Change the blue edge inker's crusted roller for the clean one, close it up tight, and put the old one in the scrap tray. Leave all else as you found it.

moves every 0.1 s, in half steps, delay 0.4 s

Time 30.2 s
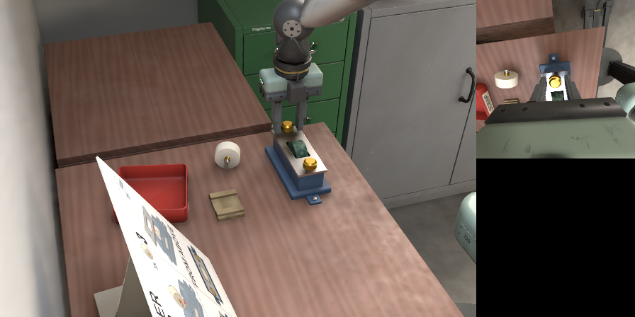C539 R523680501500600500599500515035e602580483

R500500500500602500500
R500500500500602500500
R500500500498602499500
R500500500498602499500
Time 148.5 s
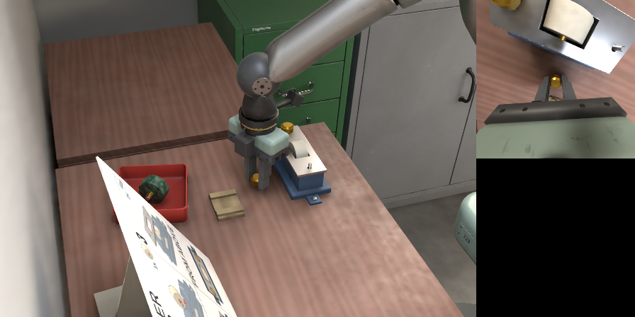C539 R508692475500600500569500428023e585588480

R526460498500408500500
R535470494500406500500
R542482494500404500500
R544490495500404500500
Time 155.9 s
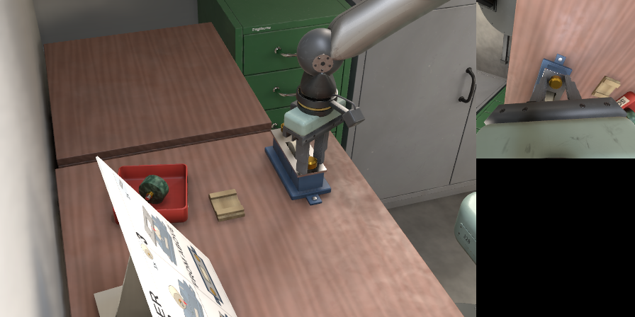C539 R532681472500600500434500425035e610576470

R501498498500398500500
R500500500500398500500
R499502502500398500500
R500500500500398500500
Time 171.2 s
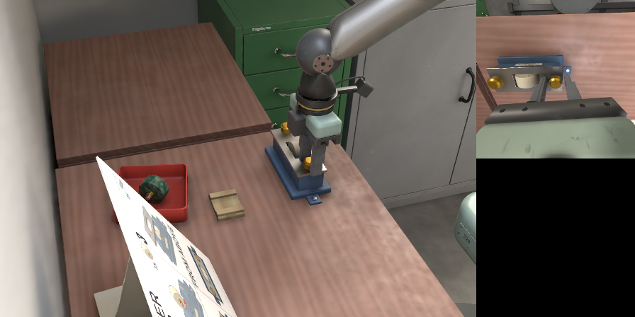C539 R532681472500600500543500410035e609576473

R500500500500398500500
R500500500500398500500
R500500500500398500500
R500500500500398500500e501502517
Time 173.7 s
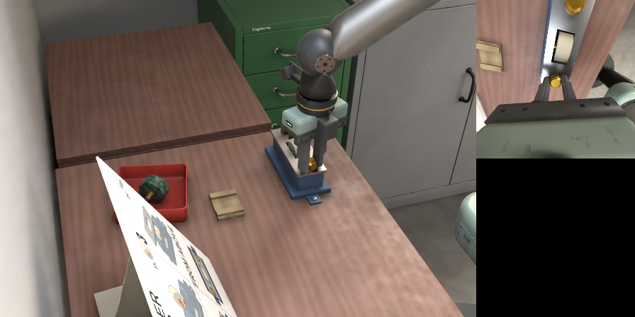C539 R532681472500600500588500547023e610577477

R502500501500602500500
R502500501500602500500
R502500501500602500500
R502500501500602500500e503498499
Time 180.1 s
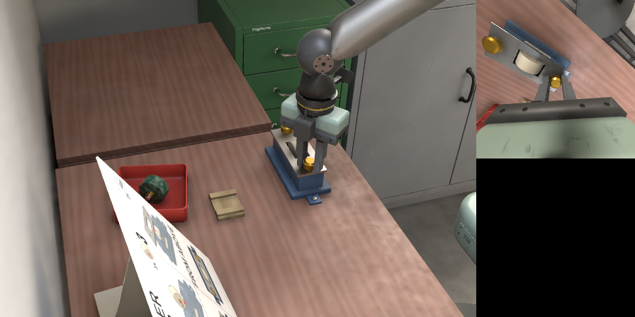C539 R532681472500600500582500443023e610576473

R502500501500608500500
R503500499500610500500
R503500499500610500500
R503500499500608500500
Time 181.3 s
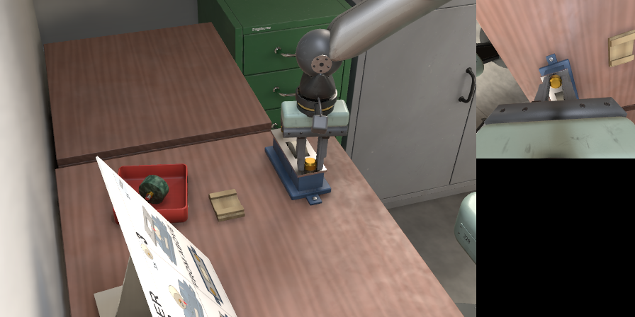C539 R532681472500600500400500505023e609576468

R501500498500524500500
hold
hold
R502500501500504500521
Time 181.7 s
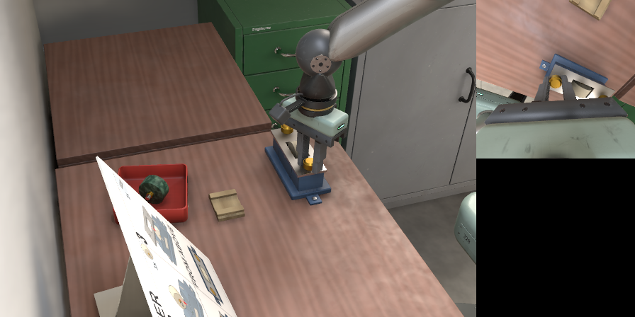C539 R532681472500600500434500575023e609576467

hold
R500500500
hold
R500496500
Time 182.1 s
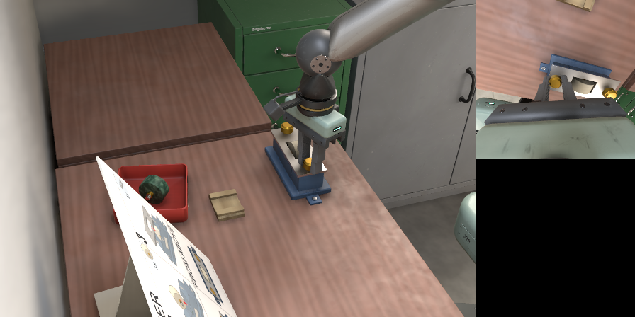C539 R532681472500600500441500581023e609576466

R500482500
R498464499501500503536
R496450501503500516500
R493444502506500529500
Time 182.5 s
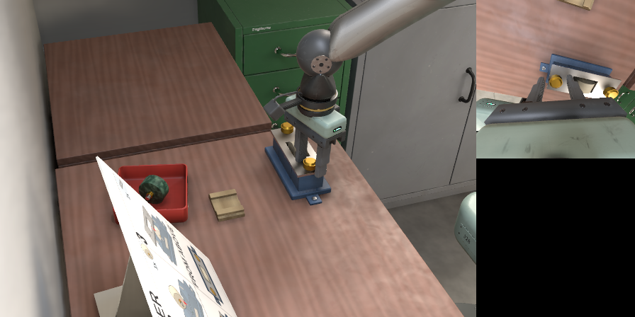C539 R532681472500600500443500582044e609576466

R491446503506500535500
R484452503507500538500
R480454504509500538500
R475456505509500538500
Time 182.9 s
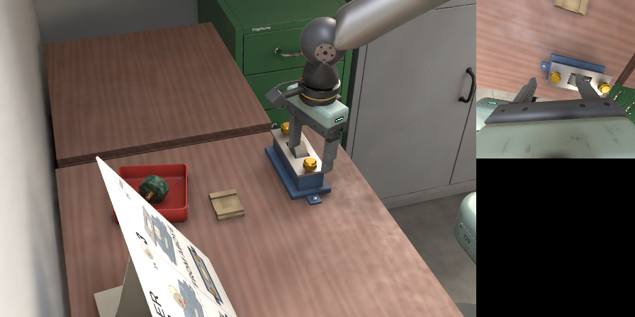C539 R531674472495600501443496582080e615574466

R474460504508500534500
R475462505506500529500
R485476502503500518500
hold
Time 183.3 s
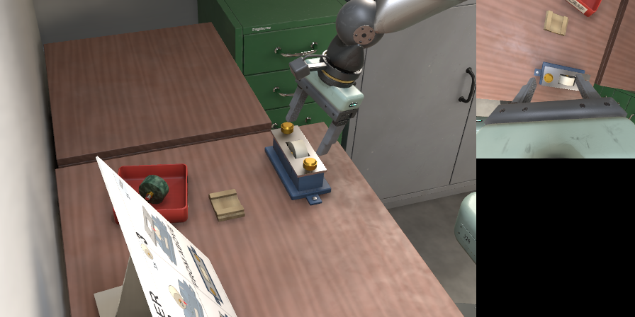C539 R528663473467594507447476581080e630572464

hold
hold
hold
hold
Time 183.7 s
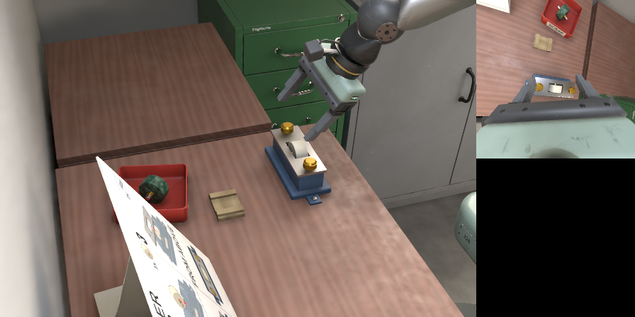C539 R523655473448585511453462580080e638572463

hold
hold
hold
hold
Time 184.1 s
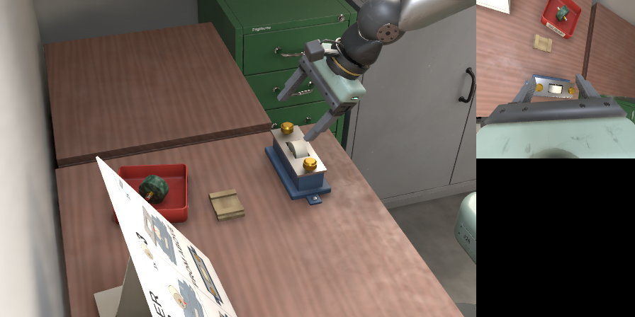C539 R523655473448585511453461580080e638572463

hold
hold
hold
hold
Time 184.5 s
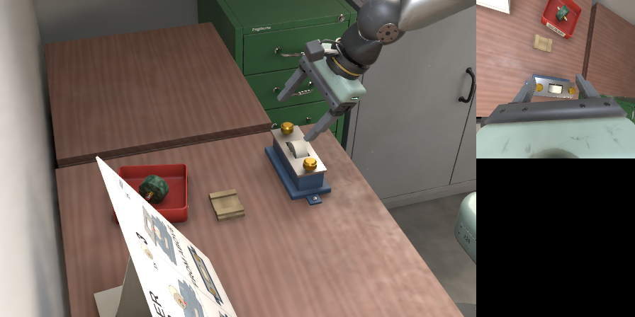C539 R523656473448585511453461580080e638572463

done
